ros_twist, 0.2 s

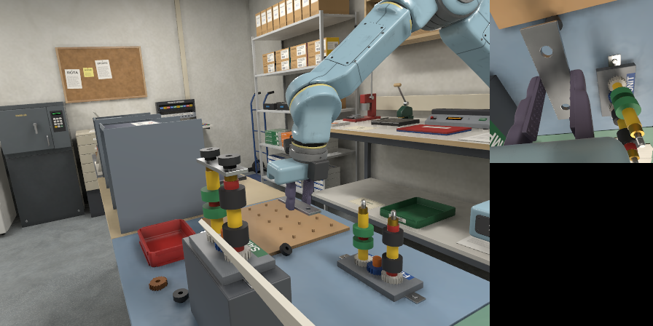R 618 -176 126, 2 -17 -99, -100 0 -2, 27. Camera 981 324 344, -42 -88 -22, -89 45 -8

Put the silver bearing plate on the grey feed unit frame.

twist: {linear: {x: -0.085, y: 0.238, z: 0.088}, angular: {x: -0.01, y: -0.01, z: 0.02}}
gripper: {position: 0.000}
